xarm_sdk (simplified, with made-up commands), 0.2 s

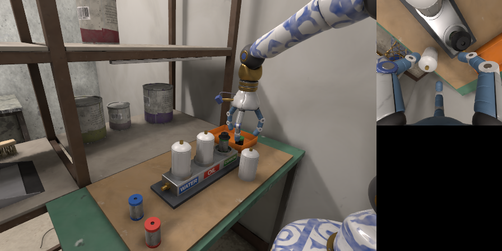R 459 -149 174, 1 0 -100, 28 -96 0, 84, tips 0 -50 146, 43 25 146, -44 25 147. Base. Camera 151 445 460, 64 -67 -38, -72 -70 3
arm.set_servo_cartesian([458.5, -148.6, 174.4, 179.9, -0.4, 16.1])
arm.set_gripper_position(503)
arm.move_thumb(0.0, -50.1, 146.4)
arm.move_index(43.2, 24.7, 146.4)
arm.move_middle(-43.7, 25.0, 146.5)
base.move(0.0, 0.0, 0.0)

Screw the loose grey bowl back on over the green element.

arm.set_servo_cartesian([439.4, -147.3, 168.2, 180.2, -0.1, 42.1])
arm.set_gripper_position(505)
arm.move_thumb(0.0, -50.2, 146.4)
arm.move_index(43.6, 24.9, 146.4)
arm.move_middle(-43.8, 25.0, 146.1)
base.move(0.1, 0.0, 0.0)
